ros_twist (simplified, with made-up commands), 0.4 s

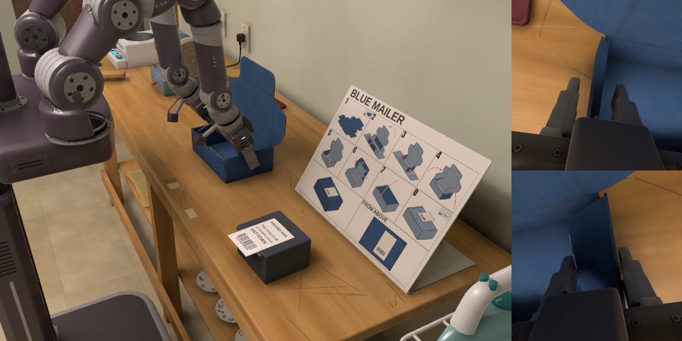R 483 -122 47, 41 5 -91, 2 -100 -5, 50. L 481 73 60, 54 0 -84, 1 -100 1, 40. Base. Camera -55 -1175 724, 40 76 -52, 88 -47 0

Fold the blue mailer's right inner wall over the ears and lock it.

right_twist: {linear: {x: 0.015, y: -0.010, z: -0.020}, angular: {x: -0.08, y: -0.47, z: -0.01}}
right_gripper: {position: 0.027}
left_twist: {linear: {x: -0.013, y: 0.019, z: 0.069}, angular: {x: -0.23, y: 0.43, z: -0.02}}
left_gripper: {position: 0.040}
cmd_vel: {linear: {x: 0.000, y: 0.000}, angular: {z: 0.000}}
